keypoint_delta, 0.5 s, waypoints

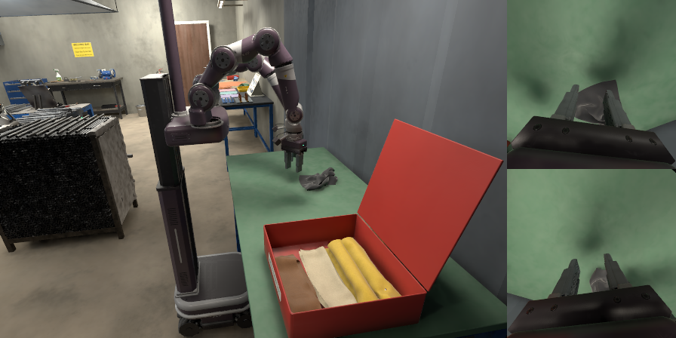R 145 471 1088, 0 100 0, -70 -1 72, 46. L 167 499 1280, -1 100 1, 55 0 84, 46. Base. Camera 631, -2 40 92, 100 4 0

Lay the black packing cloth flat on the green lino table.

R473502513516501527483500474 L528539517523500471475499527 B500500500
